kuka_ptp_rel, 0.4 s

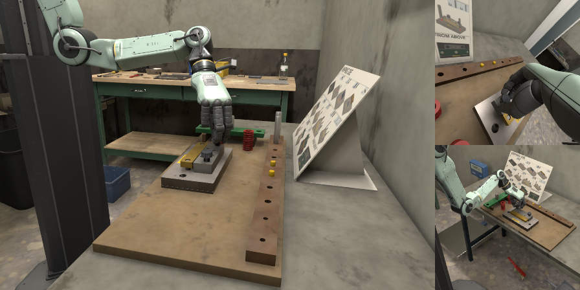R joints -63 10 89 -35 -86 70, 410 406 98, 1 1 -100, 99 -15 0, 17, tips 19 37 149, 31 73 150, 8 73 149, -13 52 67. Torso joints 839. Base. Camera 1065 107 321, -86 39 -33, 41 91 2

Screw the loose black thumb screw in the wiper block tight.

PTP_REL {A1 -0.94, A2 11.62, A3 -16.89, A4 -0.13, A5 -17.84, A6 33.53}
GRIP(2.6)
